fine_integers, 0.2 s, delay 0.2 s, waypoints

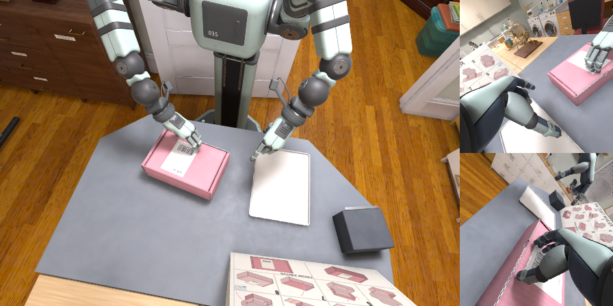R 478 -13 87, 0 1 -100, 20 98 1, 62, tips 13 3 104, 18 75 105, 4 80 106, -11 76 102. L 478 211 169, -7 -35 -94, -99 16 1, 60, tips 13 10 103, 13 -89 104, 5 -37 62, -8 -34 55. Base. Camera 844 199 765, -46 -9 -88, -28 96 5
47781,-1331,8687,-3167,-31247,-185,6220,1258,299,10438,1796,7528,10516,384,8030,10591,-1071,7573,10220,47763,21114,16851,18449,-21601,3228,6037,1283,1027,10307,1254,-8858,10358,542,-3683,6195,-837,-3359,5504,0,0,0

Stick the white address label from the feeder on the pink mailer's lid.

47257,-13075,15660,-12556,-27698,-963,5979,1366,314,10422,1791,7460,10514,431,7669,10537,-1068,7593,10220,47744,21195,16915,18457,-21613,3236,6040,1293,1061,10286,1260,-8893,10346,543,-3683,6204,-839,-3358,5512,67,69,-3
